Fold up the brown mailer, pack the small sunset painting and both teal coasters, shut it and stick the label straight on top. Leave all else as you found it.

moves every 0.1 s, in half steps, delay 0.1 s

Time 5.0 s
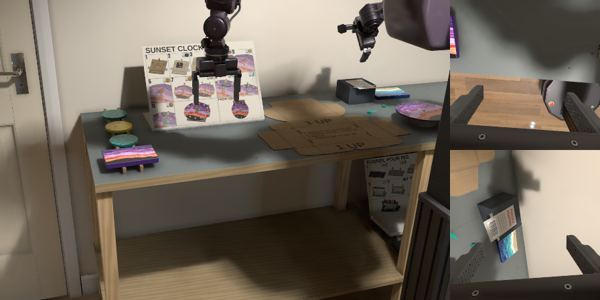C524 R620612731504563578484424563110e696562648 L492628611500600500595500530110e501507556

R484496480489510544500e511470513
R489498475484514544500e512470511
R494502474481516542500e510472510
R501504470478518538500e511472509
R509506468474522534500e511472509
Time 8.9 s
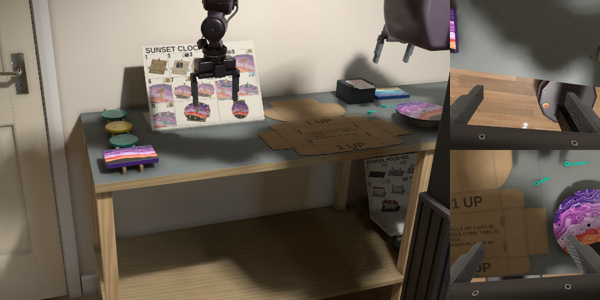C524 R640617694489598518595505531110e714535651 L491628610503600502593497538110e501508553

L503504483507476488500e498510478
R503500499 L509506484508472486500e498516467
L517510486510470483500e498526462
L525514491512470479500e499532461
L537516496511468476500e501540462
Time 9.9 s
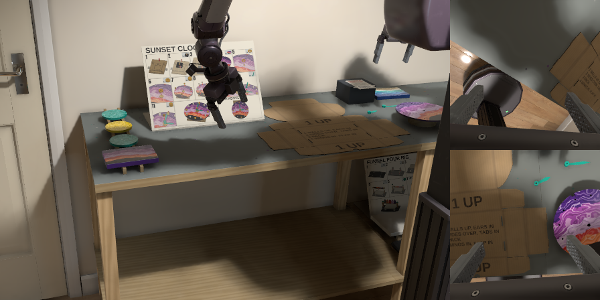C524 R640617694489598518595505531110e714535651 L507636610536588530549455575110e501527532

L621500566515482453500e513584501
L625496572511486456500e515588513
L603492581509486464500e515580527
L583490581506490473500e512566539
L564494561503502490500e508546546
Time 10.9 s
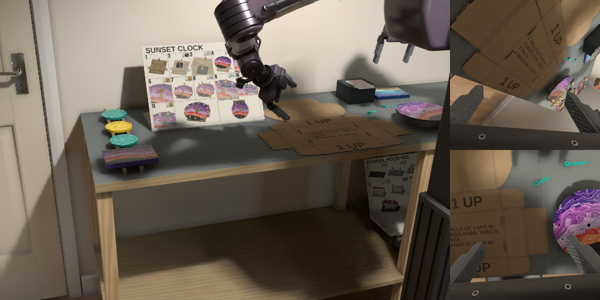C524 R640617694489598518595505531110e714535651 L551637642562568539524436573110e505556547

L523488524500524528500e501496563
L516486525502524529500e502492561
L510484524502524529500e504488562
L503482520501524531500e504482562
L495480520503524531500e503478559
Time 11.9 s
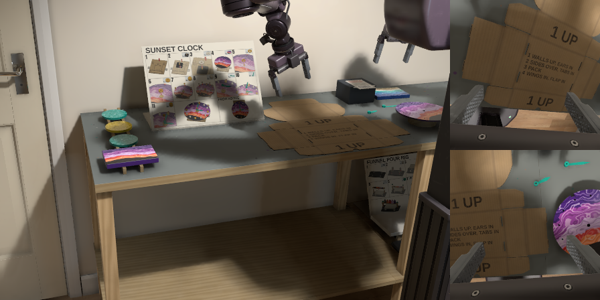C524 R641617694489598518595505531110e714535651 L553628656528594520581466547110e506546575

L475472516504514525500e508474534
L476472514502512524500e508476530
L477474512502510522500e508476527
L481478510504508518500e506478522
L482480508503506515500
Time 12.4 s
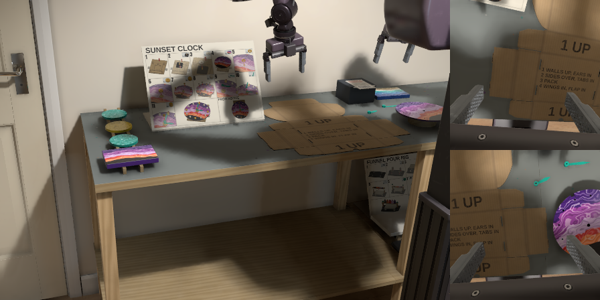C524 R641617694489598518595505531110e714535651 L546621661508598520593486535110e507538582

L485484506500504512500
L489488503501504507500
L497492501502502505500
L501496498501500503500
hold
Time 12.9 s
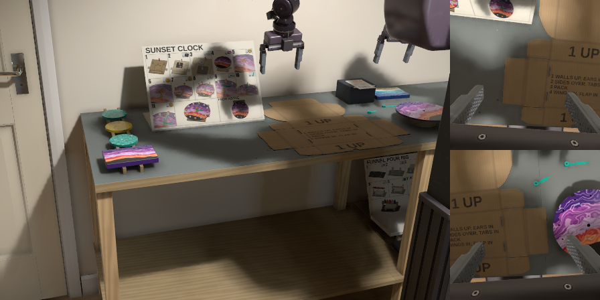C524 R641617694489598518595505531110e714535651 L542617663498598521595495531110e508535585

L499498497
hold
hold
hold
L502498497
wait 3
R501502498 L502500497
R501510498e494508503 L502510497e502508505
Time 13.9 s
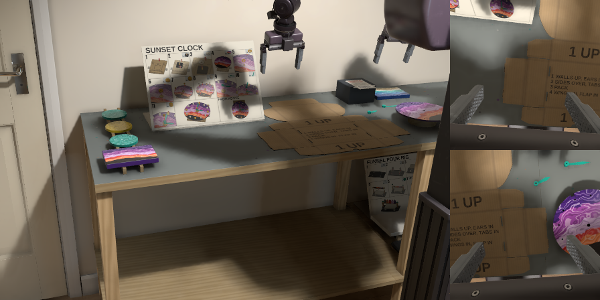C524 R641617694489598518595505531110e714535651 L542617663498598521595495531110e508535585

R499522497e495522504 L499524497e502522505
R499534497e496538503 L499534497e502538505
R501546498e495548502 L501544498e503548504
R501552498e495548502 L503552499e504548505
R502548497e495544502 L502548497e503544506
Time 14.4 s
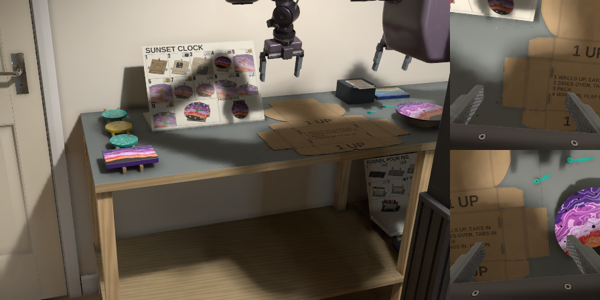C524 R641625695489598518595505531110e714543651 L542625663498598521595495531110e508543585

R502544497e496544503 L500542496e503544504
R502540497e496544503 L499540497e503544504
R501540498e495544502 L501542498e503544506
R501536498e495540502 L501538498e503540506
R499536497e495538502 L501536498e503538504
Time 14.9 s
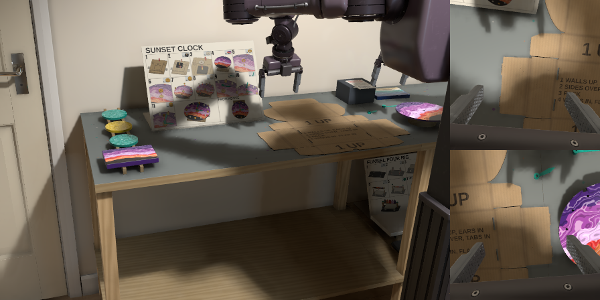C524 R641638694489598518595505531110e714555651 L542638663498598521595495531110e508555585

R501530498e496532503 L501528498e503534504
R501530498e496532503 L501528498e502534505
R501534498e496540503 L499536497e502538505
R502542497e495546502 L500542496e503544504
R501538498e495540502 L501536498e503540504
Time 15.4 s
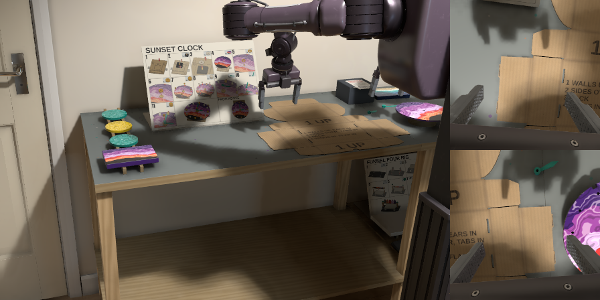C524 R641648694489598518595505531110e714565651 L542648663498598521595495531110e508565585

R501528498e496532503 L501528498e502534505
R499516497e496526503 L501518498e502526505
hold
hold
hold
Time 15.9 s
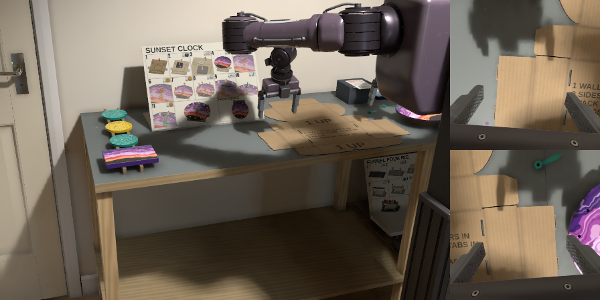C524 R640655694489598518595505531110e714573651 L542655663498598521595495531110e508573585

hold
hold
R498508512502500501460 L515508518504500497460
R496518528505500503460 L531516536507500495460
R496522532506500501460 L534518542507500495460
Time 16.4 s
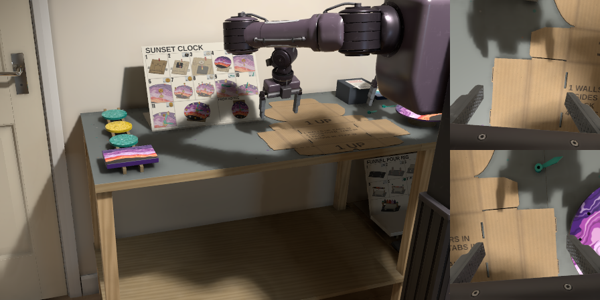C524 R640656696488597519595505531110e713573651 L544656665500597523595493531110e508573586

R495520534506500501500 L533516544508500493460
R493518533505500503460 L534516542508498493460
R492518530505500503460 L533516539510498494460
R493518528508502502460 L533516539509500496460
R494520531508502502460 L532518541507500495460
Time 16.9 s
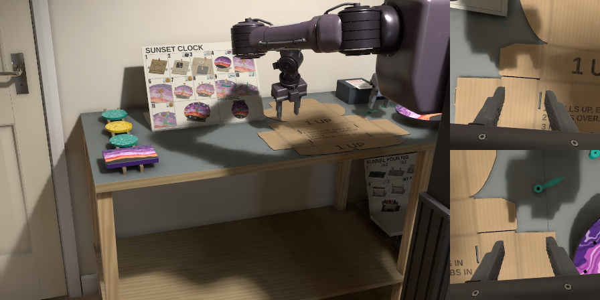C524 R638662706487596524595506531048e710576652 L553662678505595530594485531046e513578593

R494520531506500501460 L534518542508498493461
R495522529506500501500 L534518542508498493500
R492522526505500503500 L532518541508500493500
R493524524505500503500 L530522537507500495500e529514526
R496530516e478512506 L522534526506500497500e528516520
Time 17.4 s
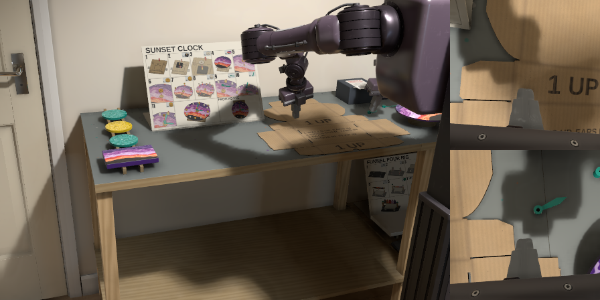C524 R636669715485594529595506531000e706579653 L562667690510592537593478530000e520583600

R495534504e479512504 L512540516505500498500e524520514
R497526501e483512502 L504536505
R496520495 L503524499
R484508491 L500514496
R468508487500500500500
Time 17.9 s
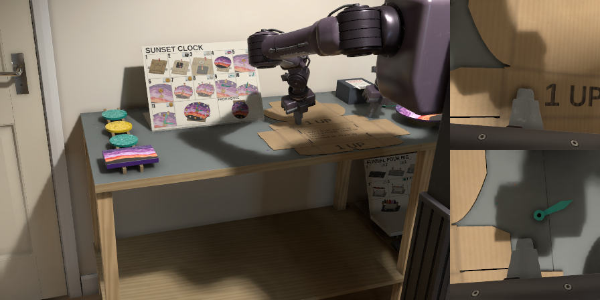C524 R635675717485594531595505530000e702582654 L565674694511591540592476529000e525586602

R466508488
R471506491
hold
R482504492
R483498493
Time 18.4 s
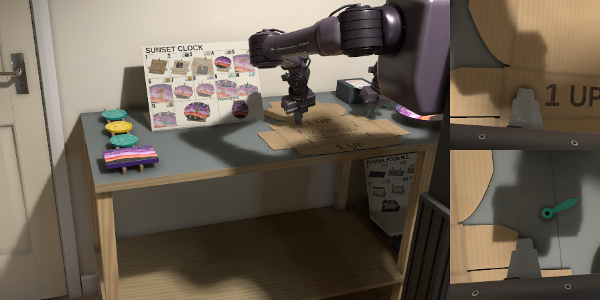C524 R633675716487594532595504530000e699583654 L565674694510591540593476530000e525587603

R483490493497498505500
R481476494496498511500
R479464493495498518500
R474456490493498524500
R467452489492498526500
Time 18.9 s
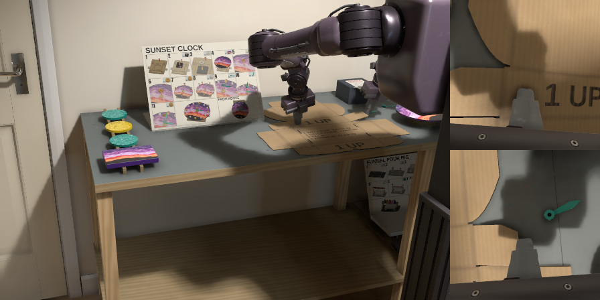C524 R632670715479593529595511530000e702582654 L564674694510591540593476530000e525587602

R456454484492498527500
R445462480492498527500e508496498
R431488475493498521500
R419514473495498513500
R426530477499500506500
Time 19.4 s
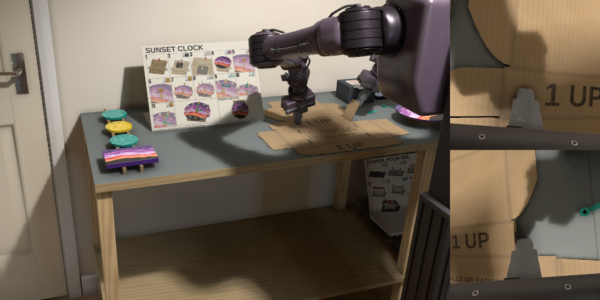C524 R619662711460589522590533529000e706581653 L564674694510591540593476530000e525587603

R440540480
R466548488
R488548493
R501534498
R503514499
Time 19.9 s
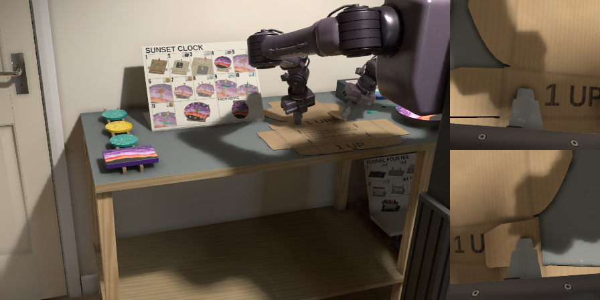C524 R608674707459588522589534529000e697588654 L564674694511591540592476530000e525587602

R504508500 L503514495498500499500
hold
hold
L467494486497500505500
L430476474494500510500
L401474467494498515500e464470475
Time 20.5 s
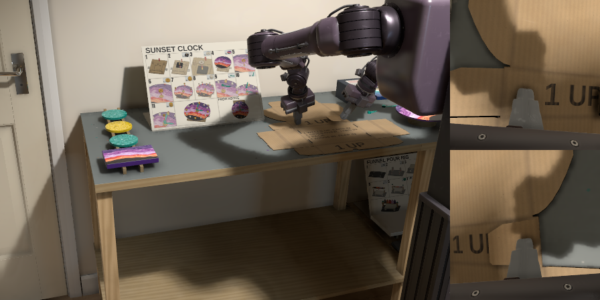C524 R607674707458588522589535529000e696589653 L562674693510591540593477529000e524586602

L400486466495500518500e471472479
L406508468495500518500
L422524475494500515500
L456526484497500510500
L489520496
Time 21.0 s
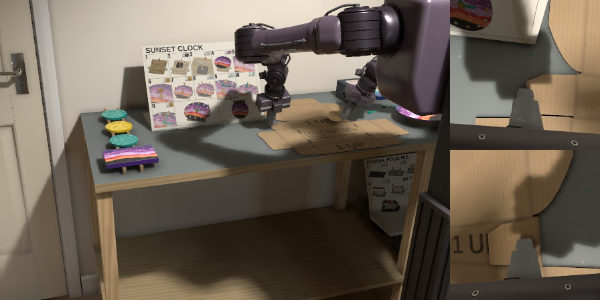C524 R607674707458588522589535529000e697588653 L537674684496594534595493531000e516581595

L516510504
L532508509
L536506509
L530504508499502497500
L522504506
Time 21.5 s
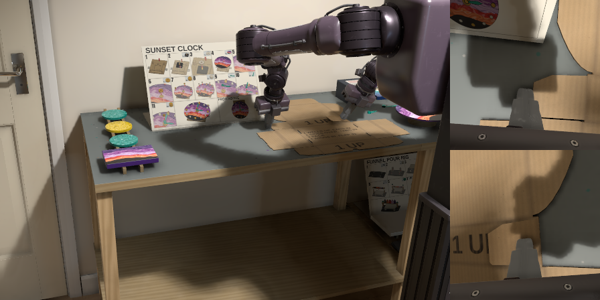C524 R607674707459588523589534529000e696588653 L537675685493594534595496531000e517582596

L520502505
L520496505
L519488504
L518474505504502489500
L518464505508502482500
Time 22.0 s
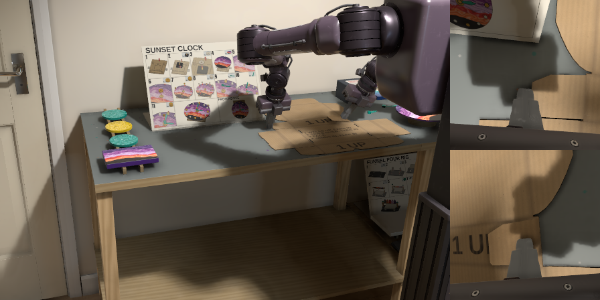C524 R608674708459588523589534529000e697588653 L538675685493594533595496531000e518582597

L524458507507500479500e484486484
L530454508507500476500
L542454510508502473500
L554462514508502473500
L570486519506502481500
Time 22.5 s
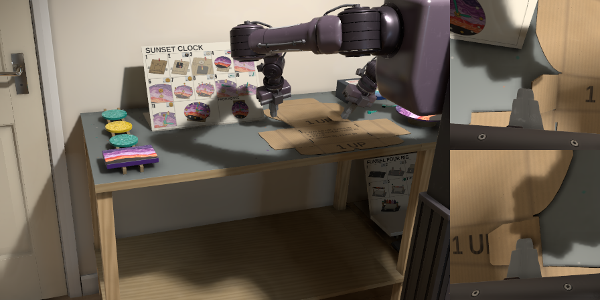C524 R608674708459588523590534529000e697588653 L542663687510591540592476530000e512579591

L581514523505500487500
L576532524
L561540518e536522534
L536548509e531520527
L513550501
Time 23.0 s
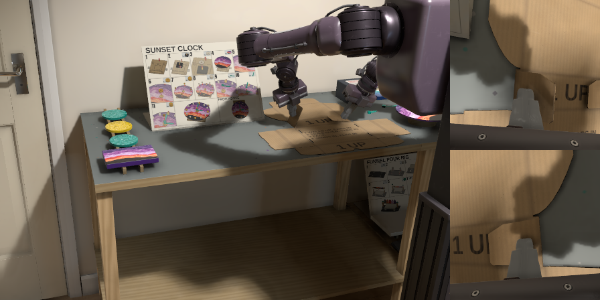C524 R608674708459588523589534529000e697588653 L561667693520588543589466529000e518584596

L501536498
R500502496
R510480499e507486504 L483482493
R525452505e520472505 L467452489
R555440517502500492500e528464504 L442438481498500508500
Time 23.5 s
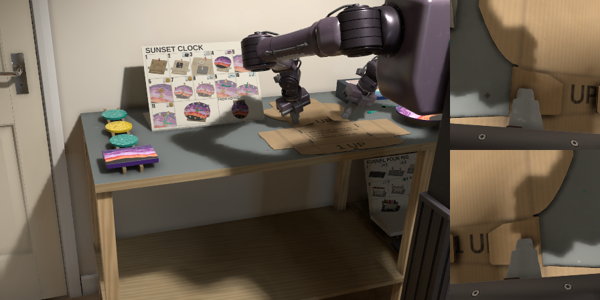C524 R609673708459588522589534529000e698587654 L561673693520588543589466529000e520587597

R572450520505500487500e530466501 L429448471495502513500
R551474511 L452472480497500510500
R519492504 L485490494
hold
hold
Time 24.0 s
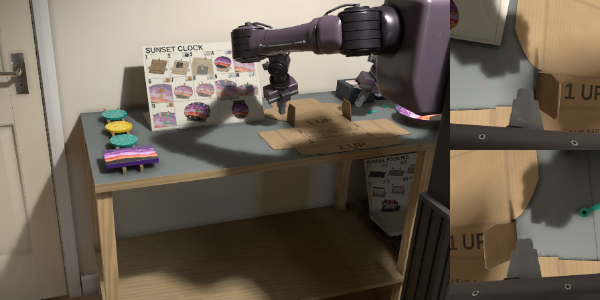C524 R621663712464590524591528530000e705581653 L549663688514590541591472530000e514580592

hold
hold
R500496496
R498496495
hold
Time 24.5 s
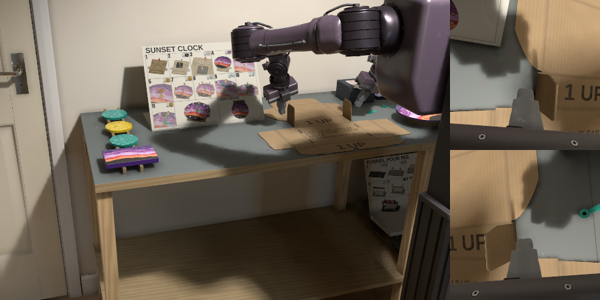C524 R621663712464590524591528530000e705580653 L549663689514590541591472530000e514580592

hold
hold
R540498479503500490500 L496494454497500505500
R576498458506500481500 L496490413496500511500
R582498440506500481500 L519492405e473492458
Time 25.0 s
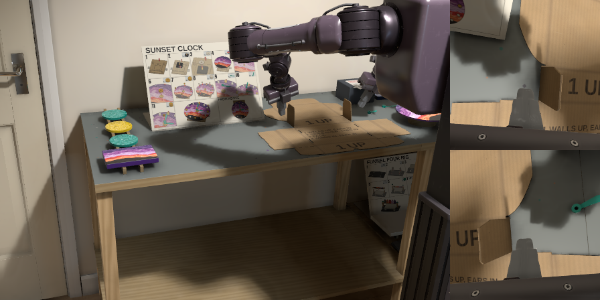C524 R626663709469592526593523530000e708580653 L548662683511591539592475530000e512580590

R570502429504500484500 L551498414e483496470
R556510421504500489500 L565504424
R543514419502500492500e542498473 L570510432
R539514414501500494500e538496473 L574510434499500497500
R536512412500500496500e539496471 L573510431
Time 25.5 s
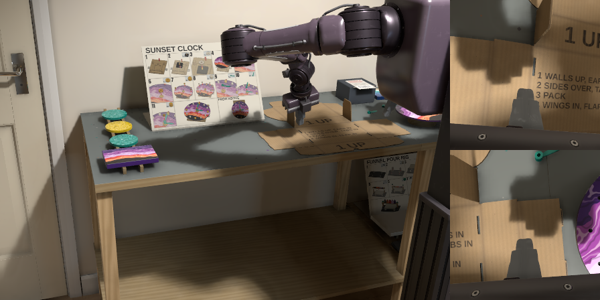C524 R643665689480593530595510531000e723578645 L564663661509591539593477530000e507580580

R537514410500500496500e533500470 L568516428501502498500
R536518412501500494500e532502472 L565522429
R529534424e522506478 L555540439
R519546442501500498500e512514484 L540556454
R510540469501500498500 L520548477
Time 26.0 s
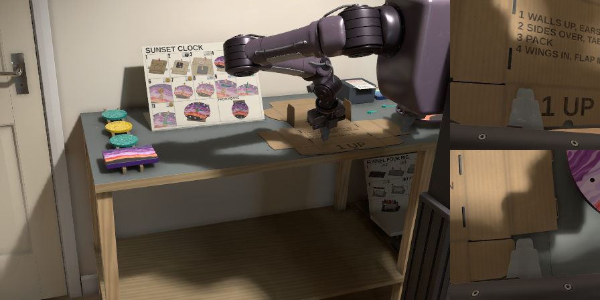C524 R652671666484594531595506531000e733578636 L581671643511591540593476530000e508585580

R500524488 L504528493
R483510493 L499514497
R470508488
R466506488
R473504492 L499514497
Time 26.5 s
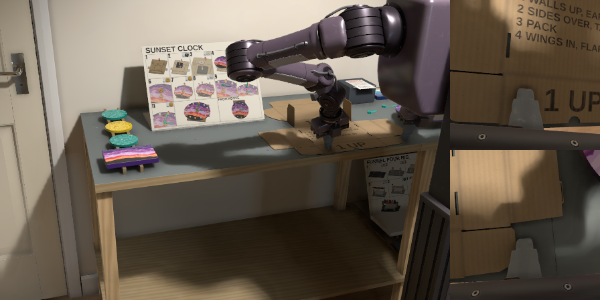C524 R651675663486594532595504530000e732581637 L583674641510591540593476529000e509589580

R478504494
R478502494
R480496495
R480488495
R480474495496498511500
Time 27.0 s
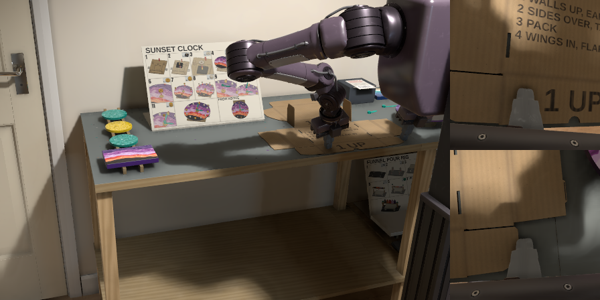C524 R651675663487594532595503530000e730581638 L583674641510591540593477529000e509589579

R478464494494498519500
R474456490492500526500
R467452489492500527500
R458456485492498527500
R456462489492500526500
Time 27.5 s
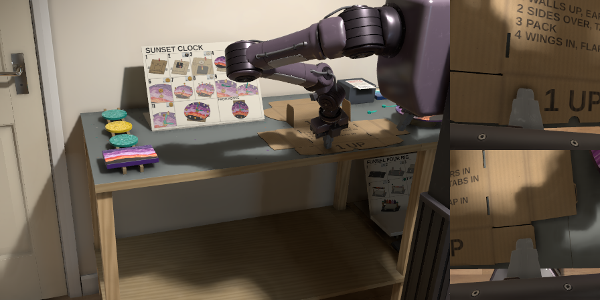C524 R645665661470592526593522530000e736577633 L582674641511591540593476530000e509589579

R444484482494500519500 L499514497498500499500
R434508479496500511500e466520531
R432528478499500506500e452528540
R441540483
R466548488
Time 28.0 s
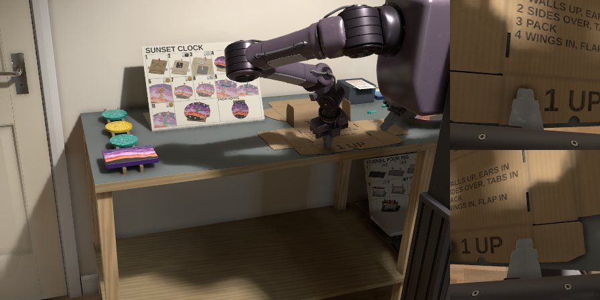C524 R628666656459588522589535529000e731580637 L582674641511591540592476530000e509589579

R490548494
R499532497
R501512498
hold
hold
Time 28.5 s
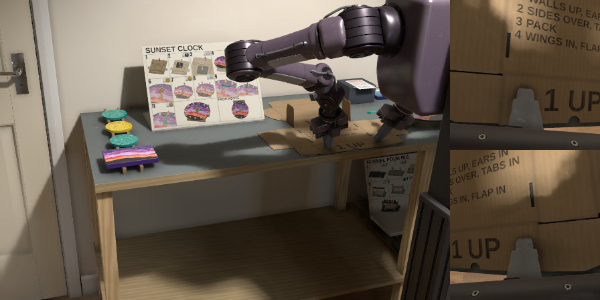C524 R626674655458588523589535529000e727586639 L582674641511591540592476530000e509589579

R532486516503498486500
R565472532508498474500
R584478538508500473500
R592494533508500474500e525472489
R586512527508500477500e521480487
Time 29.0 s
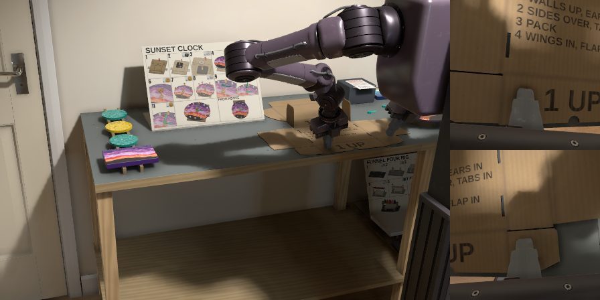C524 R640671661474593527593518531000e729582639 L582674641511591540592476530000e509589579

R571524521506500481500e516492488
R542528512504500489500e506502494
R514522503
R502512501
hold
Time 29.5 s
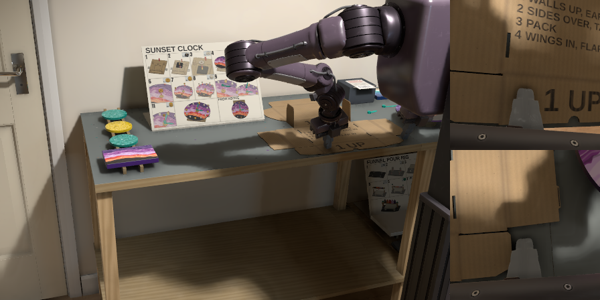C524 R652675665484594531595506532000e733580636 L582674641511591541592476530000e509589579

hold
R484508496
R471508491
R466506488
R469504490
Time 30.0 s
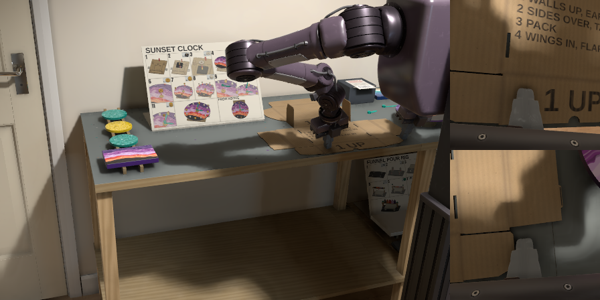C524 R651675665486594532595504531000e731581638 L582674641510591540593476530000e509589579

hold
R478502494
R480496495
R480488495
R478474494495498513500
